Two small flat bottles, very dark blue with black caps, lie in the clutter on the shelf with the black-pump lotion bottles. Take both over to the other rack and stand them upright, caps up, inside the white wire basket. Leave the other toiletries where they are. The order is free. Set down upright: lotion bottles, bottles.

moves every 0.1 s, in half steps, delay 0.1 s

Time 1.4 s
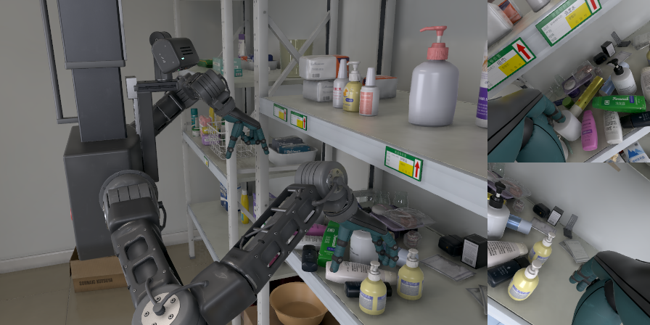C517 R557612444501600500595499532096t515488623i520606624m504595625r487600622e471605384 L500582548501600500405501468072t515512623i516394624m506456574r490460566e448547626

Rm502458456r503448447
Ri498500500m502481468r502476456
Rr501496478
Rm500498493r500499493
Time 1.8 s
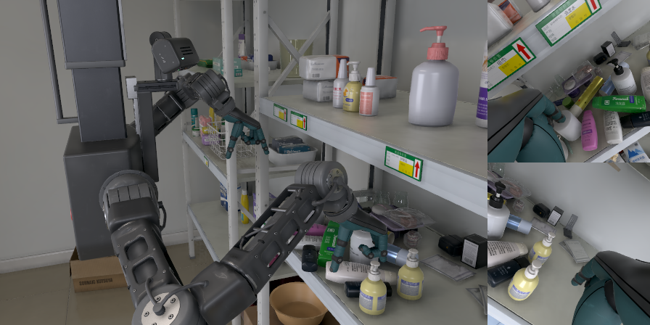C517 R557612444501600500595499532071t515488623i516604624m506544580r490540572e471605384 L500582548501600500405501468072t515512623i516394624m506456574r490460566e448547626

Rm500500495r500500495 Lt500499500i500501500
L510512497500504500500t500488501i500511501
L524530494500508500500
L540550490497514499500t500485501i500515501
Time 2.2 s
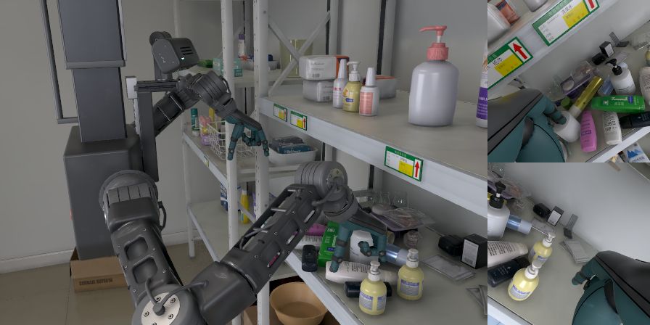C517 R557612444501600500595499532072t515488623i516605624m506544574r490540567e471605384 L502584548501600500405501470062t515506624i516401625m506456574r490460566e448548626

L552564486497518499500t500487500i500514500
L558574485497518499500t500487500i500513500
L559576482497520499500t500485500i500514500m500500499r500500499e528540497
L558576481497520499500t500495500i500503500m501500500r500499500e527540495
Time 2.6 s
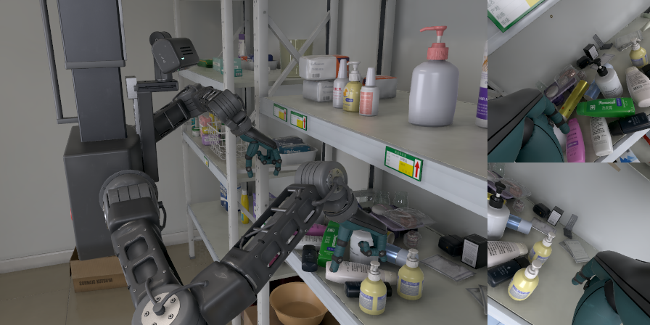C517 R557612444501600500595499532072t515488623i516605624m506544574r490540566e471605384 L514598545501600499402500482038t515490624i516418625m506456574r490460566e454556626

L558576481496518497500t501484498i501516498m500500499r500500499e528544492
L556578482498518496500t500502500i500497500m500500501r500500501e527544490
L555578480498518496500i499496500e526544489
L555578480498516496500i499491501e527544483
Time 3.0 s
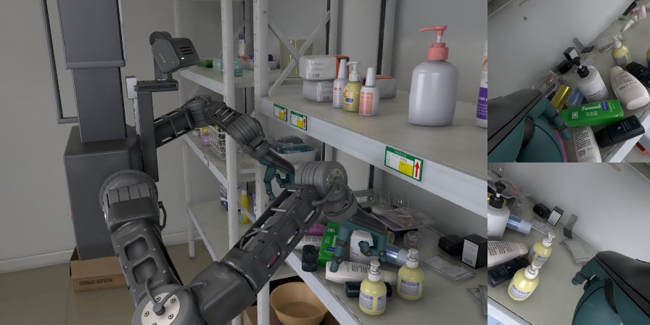C517 R557612444501600500595499532072t515488623i516605624m506544574r490540566e471605384 L526615540501600498400501497025t516480624i516426625m506456574r490460566e460565624

L554578478498516496500e526546484
L550574478497516495500e523544483
L544568481498514496500t500501500e520540482
L534554484498510496500e517532482
